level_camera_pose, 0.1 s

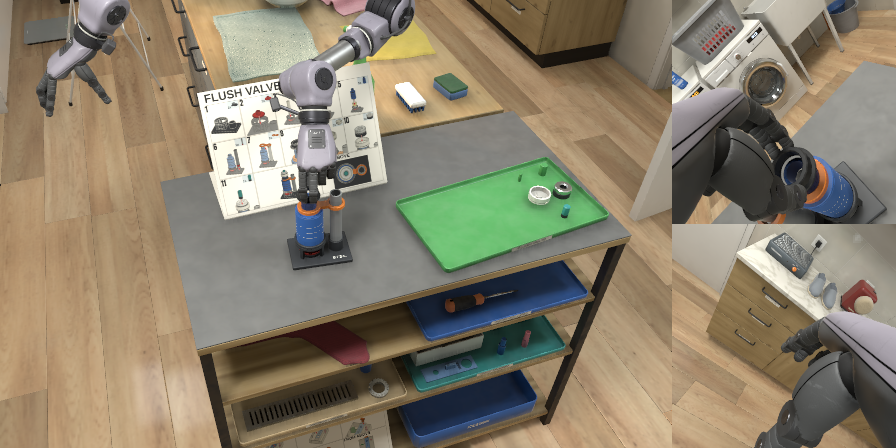R -545 758 1180, 0 100 0, -95 0 -32, 96, tips 15 -12 123, 26 105 124, 5 106 125, -16 106 122, -40 102 103. L -59 879 1043, -2 100 -1, -4 1 100, 36, tips 15 -22 124, 23 -73 126, 5 -72 125, -12 -43 56, -28 -40 51. Base. Camera 1916, 0 68 73, 100 0 0
R364689545500600500405500468096t500500500i500500500m500500500r500500500l500500500 L485720511498600499496501600036t500500500i500500500m500500500r500500500l500500500 B500500500

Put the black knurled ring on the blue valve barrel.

L485723511499600499496501600021t501485496i499508498m500506498
